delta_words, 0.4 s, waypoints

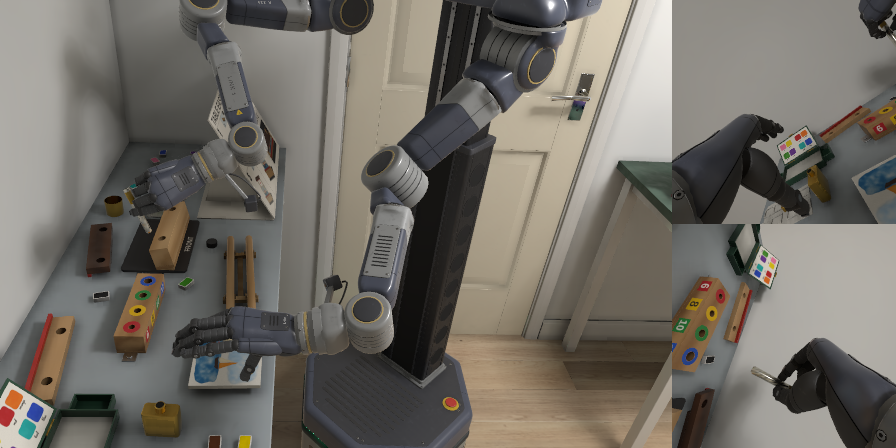R -329 583 914, -80 56 24, -35 -10 -93, 0, tips 15 36 124, 16 58 125, 6 46 62, -10 43 56, -22 42 51. L -136 638 605, -65 76 -4, 76 65 5, 96, tips 15 12 123, 21 -106 124, 4 -106 125, -13 -107 122, -28 -104 102. Base. Camera 788, 4 54 84, 100 -7 0

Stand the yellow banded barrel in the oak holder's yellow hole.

R right 1 down 58 near 85 tipaway 6 ccw 17 tipleft 10 close 1t501511497i502490497m500500500r500500500l501499501 L up 1 tipaway 0i500500500m500500500 B500500500
